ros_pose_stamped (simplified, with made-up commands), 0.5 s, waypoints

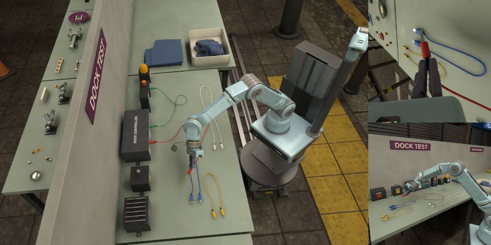R 730 -12 96, 49 50 -71, -5 -80 -60, 5. Base. Camera 1163 558 1297, -37 -52 -77, -78 62 -5
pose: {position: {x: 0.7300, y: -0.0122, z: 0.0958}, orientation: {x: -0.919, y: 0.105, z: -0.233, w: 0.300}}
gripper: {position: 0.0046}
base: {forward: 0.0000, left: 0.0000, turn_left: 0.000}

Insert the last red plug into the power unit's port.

pose: {position: {x: 0.7979, y: 0.0347, z: 0.1074}, orientation: {x: -0.817, y: 0.338, z: -0.255, w: 0.391}}
gripper: {position: 0.0000}
base: {forward: 0.0001, left: 0.0000, turn_left: -0.001}
